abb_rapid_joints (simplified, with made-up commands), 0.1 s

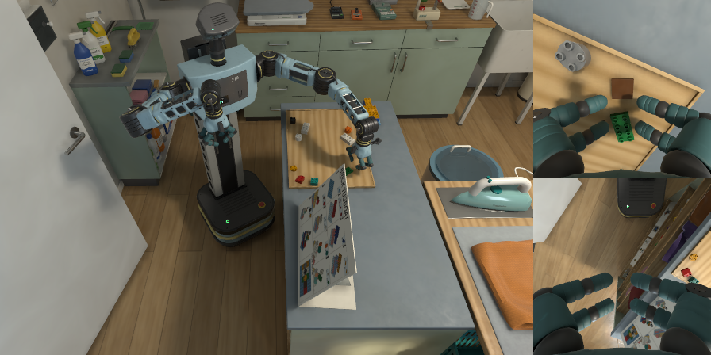R joints 110 47 -78 105 111 -111 -26, 415 -179 1145, 0 0 -100, 0 100 0, 19, tips 19 -18 109, 19 17 109, -19 17 109, -19 -17 109. L joints 86 38 -94 46 -88 83 -1, 607 373 894, 0 0 -100, 99 -15 0, 31, tips 19 23 109, 19 -24 109, -19 -23 109, -19 24 109. Torso joints 683. Base. Camera 1356 -494 2037, -59 32 -75, 50 86 -3
T_ROB_R: MoveAbsJ [109.9,47.0,-78.0,105.0,111.3,-111.2,-26.5], v10, fine, tool0;
T_ROB_R: g_MoveTo 18.7;
T_ROB_R: Set_thumb [18.6,-18.0,108.7];
T_ROB_R: Set_index [18.6,17.0,108.9];
T_ROB_R: Set_middle [-18.6,17.3,109.2];
T_ROB_R: Set_ring [-18.6,-17.5,109.2];
T_ROB_L: MoveAbsJ [85.9,38.5,-94.2,46.1,-87.7,83.0,-1.0], v10, fine, tool0;
T_ROB_L: g_MoveTo 30.9;
T_ROB_L: Set_thumb [18.6,23.4,108.5];
T_ROB_L: Set_index [18.6,-23.7,109.0];
T_ROB_L: Set_middle [-18.6,-23.4,108.9];
T_ROB_L: Set_ring [-18.6,23.8,109.2];
Set_torso [682.6];
Set_base [0.0,0.0,0.0];

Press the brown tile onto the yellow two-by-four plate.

T_ROB_R: g_MoveTo 19.0;
T_ROB_R: Set_thumb [18.6,-18.1,108.8];
T_ROB_R: Set_index [18.6,17.2,109.0];
T_ROB_R: Set_middle [-18.6,17.4,109.1];
T_ROB_R: Set_ring [-18.6,-17.5,109.1];
T_ROB_L: MoveAbsJ [84.6,38.1,-94.3,45.5,-87.8,81.6,-1.3], v60, fine, tool0;
T_ROB_L: g_MoveTo 31.1;
T_ROB_L: Set_thumb [18.6,23.6,108.6];
T_ROB_L: Set_index [18.6,-23.8,109.0];
T_ROB_L: Set_middle [-18.6,-23.2,108.8];
T_ROB_L: Set_ring [-18.6,23.7,109.3];
Set_base [-0.1,0.1,0.0];
